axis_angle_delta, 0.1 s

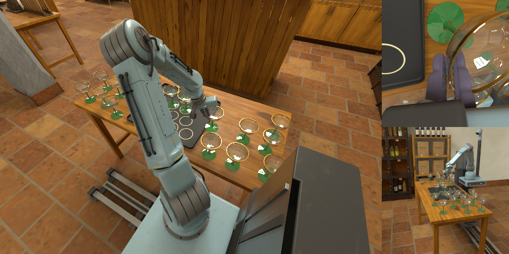R 187 -417 130, -36 -13 -92, -87 -32 38, 8. Base. Camera -23 117 706, 31 -57 -76, -88 -48 0

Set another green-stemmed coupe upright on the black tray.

position: 4.9 0.1 1.2; rotation: -0.34 0.94 0.11 0.5; gripper: 0.0
base: 0.0 0.0 0.0
